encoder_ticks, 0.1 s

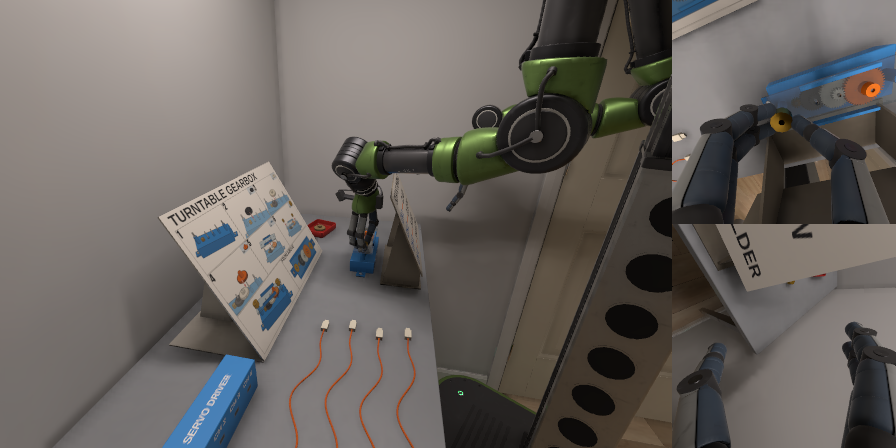R joints -15 -31 119 0 -83 0, 356 -146 172, 68 19 -71, 68 18 71, 126, tips 0 -75 146, 12 74 147, -12 74 147. L joints 1 -9 92 40 -81 88, 399 159 85, 1 1 -100, 11 -99 -1, 15, tips 0 16 145, 12 -17 146, -12 -15 146. Torso joints 827. Base. Camera -22 749 443, 61 -69 -39, -75 -66 1
1877,1692,3407,2050,1102,2047,126,0,-75,146,12,74,147,-12,74,147,2062,1941,3090,2503,1131,3054,15,0,16,145,12,-17,146,-12,-15,146,827,0,0,2048

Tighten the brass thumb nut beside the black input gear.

1878,1692,3407,2051,1102,2047,126,0,-75,146,12,74,147,-12,74,147,2052,2002,3030,2463,924,2804,0,0,2,139,12,-6,142,-12,-6,143,827,0,0,2048
